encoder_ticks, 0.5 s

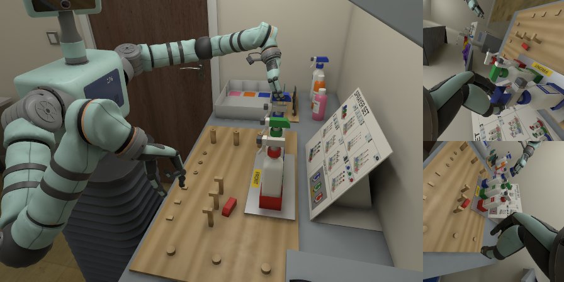R joints 31 54 14 123 117 -125 19, 429 -323 272, 28 -20 -94, 57 82 -1, 18, tips 12 18 104, 12 61 106, 5 36 62. L joints 82 51 -53 70 125 -78 -41, 625 160 287, 41 2 -91, -5 100 0, 17, tips 13 -24 104, 20 -53 106, 5 -54 105. Torso joints 319. Base. Camera 634 -724 647, -24 82 -52, 97 24 -5
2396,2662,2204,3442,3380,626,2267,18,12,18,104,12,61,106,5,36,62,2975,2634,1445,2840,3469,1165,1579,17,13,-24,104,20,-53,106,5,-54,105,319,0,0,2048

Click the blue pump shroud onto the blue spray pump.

2395,2661,2205,3441,3380,626,2265,18,12,18,104,12,61,106,5,36,62,2979,2617,1447,2817,3466,1161,1559,3,15,-37,100,19,-45,104,5,-48,103,319,0,0,2048
